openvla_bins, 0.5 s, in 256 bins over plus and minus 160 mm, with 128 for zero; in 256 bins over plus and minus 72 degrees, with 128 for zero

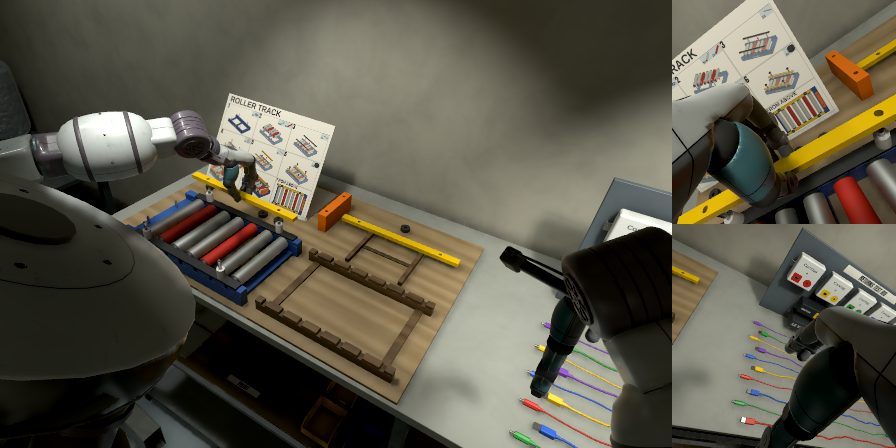R 313 177 594, -6 81 59, 72 -38 59, 119, tips 21 -14 152, 30 130 154, 6 130 155. L -260 -87 1200, -1 77 63, -54 53 -66, 17, tips 21 -39 152, 29 -76 154, 6 -77 154. Base. Camera 795, 6 -81 -59

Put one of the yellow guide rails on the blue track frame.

128 128 128 128 128 128 255 128 128 128 128 128 128 128 128 128 127 129 129 128 128 128 5 128 128 128 128 128 128 128 128 128 128 128 128
